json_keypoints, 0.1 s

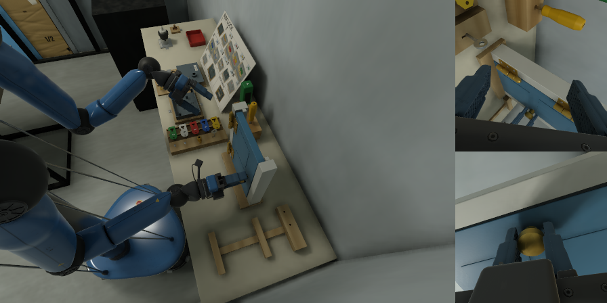R 499 -287 169, 95 -31 -1, 3 13 -99, 31. L 543 36 213, 52 -67 -53, 46 -30 84, 94. Base. Camera 266 -491 862, 31 39 -86, 82 -58 3
{"right": {"points": [384.5, -250.5, 170.1, 498.0, -290.4, 193.7, 499.4, -284.0, 143.4]}, "left": {"points": [480.3, 116.8, 276.1, 568.9, 19.3, 260.1, 516.7, 53.6, 165.2]}, "base": [0.0, 0.0, 0.000]}

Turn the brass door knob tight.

{"right": {"points": [384.4, -251.0, 170.3, 497.8, -290.7, 178.9, 499.7, -284.2, 160.0]}, "left": {"points": [480.2, 116.9, 276.1, 568.8, 19.4, 260.1, 516.6, 53.6, 165.2]}, "base": [0.1, -0.1, 0.000]}
